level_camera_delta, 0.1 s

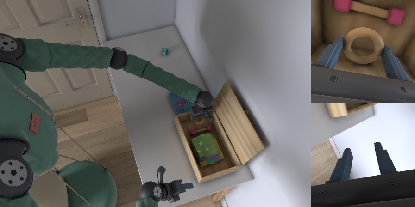R 127 1128 239, 73 64 23, 61 -77 19, 40. L 239 1292 666, 1 100 0, -95 1 -30, 68. Base. Camera 2155, -1 86 51, 100 1 0

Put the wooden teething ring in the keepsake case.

R500500500 L500507500500500500495 B500500500
